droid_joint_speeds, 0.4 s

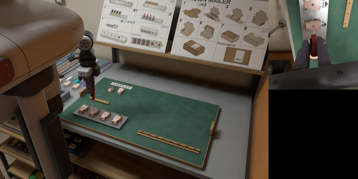R joints -79 92 77 136 79 97 20, 559 59 965, 0 -1 -100, 98 21 0, 15. Torso joints 632. Base. Camera -130 -481 1505, 76 37 -54, 43 -90 0

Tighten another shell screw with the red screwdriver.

[0.00, -0.03, 0.00, 0.01, 0.02, 0.01, 1.98, 0.95, 0.003, 0.000, 0.000, 0.000]
